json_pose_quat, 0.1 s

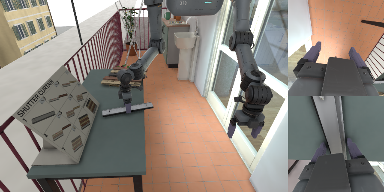R 320 -399 24, 0 0 -100, -96 -28 0, 71. L 600 151 80, 0 0 -100, 0 -100 0, 94. Base. Camera 1145 -250 639, -84 -5 -54, -3 100 -3
{"right": {"position": [0.320, -0.399, 0.024], "rotation": [0.000, -0.800, 0.601, -0.001], "gripper": 0.071}, "left": {"position": [0.600, 0.151, 0.080], "rotation": [0.000, -1.000, 0.000, 0.000], "gripper": 0.094}, "base": [0.000, 0.000, 0.000]}

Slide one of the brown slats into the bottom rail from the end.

{"right": {"position": [0.320, -0.399, 0.050], "rotation": [0.001, -0.799, 0.601, 0.000]}}
